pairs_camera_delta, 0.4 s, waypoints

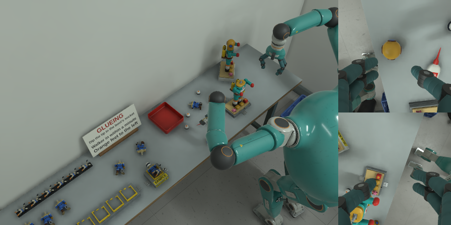R 503 -217 1695, 4 60 80, 87 37 -32, 58, tips 0 -38 146, 12 37 146, -12 37 147. L 215 84 1661, 4 60 80, -48 -69 54, 52, tips 0 35 146, 12 -34 147, -12 -34 147. Base. Camera 1475, -3 -60 -80

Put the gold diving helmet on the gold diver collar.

R: position x=+0 y=+0 z=+0 grip=+1 thumb thumb_x=+0 thumb_y=+0 thumb_z=+0 index index_x=+0 index_y=+0 index_z=+0 middle middle_x=+0 middle_y=+0 middle_z=+0 | L: position x=-10 y=+17 z=+1 rotation rx=-0.1 ry=-0.5 rz=-0.5 grip=+1 thumb thumb_x=+0 thumb_y=+0 thumb_z=+0 index index_x=+0 index_y=+0 index_z=+0 middle middle_x=+0 middle_y=+0 middle_z=+0 | base forward=+0 left=+0 turn_left=+0.0
